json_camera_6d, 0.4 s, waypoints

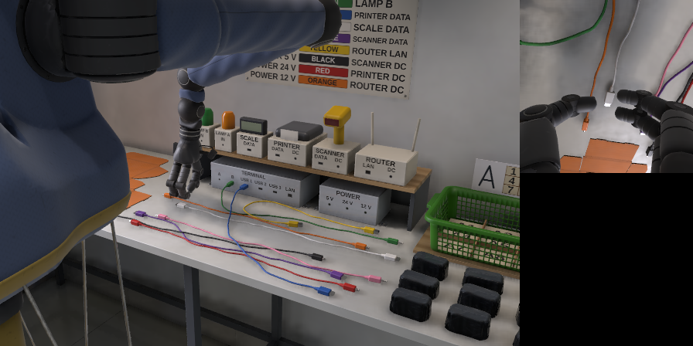R -222 63 1600, -10 93 34, -35 29 -89, 29, tips 0 -26 159, 15 25 160, -15 25 160. Base. Camera 662, 0 -94 -35
{"arm": {"position": [-0.222, 0.063, 1.600], "rotation": [0.932, 0.210, -0.295, -0.348, 0.291, -0.891], "gripper": 0.029, "thumb": [0.000, -0.026, 0.159], "index": [0.015, 0.025, 0.160], "middle": [-0.015, 0.025, 0.160]}, "base": [0.000, 0.000, 0.000]}

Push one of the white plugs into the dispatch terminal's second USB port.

{"arm": {"position": [-0.222, 0.075, 1.604], "rotation": [0.932, 0.210, -0.295, -0.347, 0.292, -0.891], "gripper": 0.029, "thumb": [0.000, -0.026, 0.159], "index": [0.015, 0.025, 0.160], "middle": [-0.015, 0.025, 0.160]}, "base": [0.000, 0.000, 0.000]}
